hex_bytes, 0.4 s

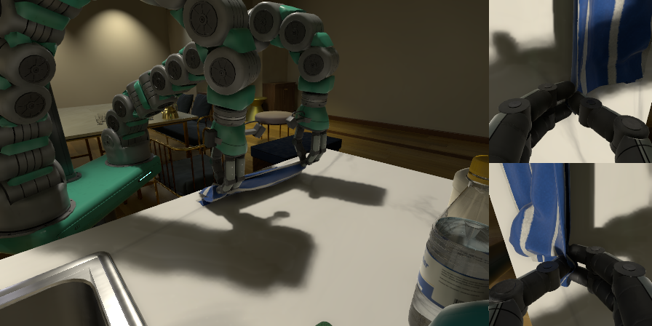R -50 238 507, -13 97 19, 55 23 -80, 0, tips 0 -7 145, 12 5 147, -12 5 145. L 156 237 652, -4 99 13, -57 -13 81, 0, tips 0 6 146, 12 -4 148, -12 -5 148. Camera 1211, -1 35 94, 100 2 0

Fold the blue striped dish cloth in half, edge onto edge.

805A648D58CF7FA7F2FFF80080080080080080080080080080B5C091D8C27607F7FFF800800800800800800800800800
